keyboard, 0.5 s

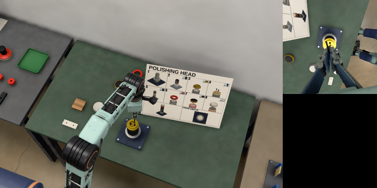R -29 1366 637, 0 100 -1, 8 -1 -100, 3. Base. Camera 1614, 0 88 48, 100 0 0

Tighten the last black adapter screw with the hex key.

> a1 w2 q17 x3
